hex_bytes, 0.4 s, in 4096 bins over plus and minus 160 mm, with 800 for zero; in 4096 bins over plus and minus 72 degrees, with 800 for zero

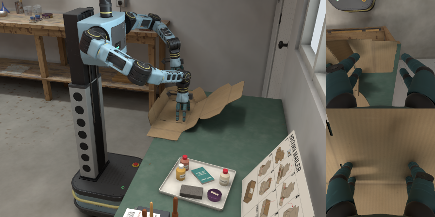R 118 844 1581, 5 100 -1, 26 0 97, 112, tips 19 -66 131, 19 66 131, -19 66 131, -19 -66 131. L 100 756 1886, 16 99 -5, 30 0 96, 86, tips 19 51 131, 19 -52 131, -19 -52 131, -19 52 131. Base. Camera 1619, 0 46 89, 100 -1 0

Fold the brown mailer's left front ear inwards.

8008008008008008001958008008008008008008008008008008008007E57FA7C280080080055D8007FD7FD80080D8028007FE8028007F27FE800800800
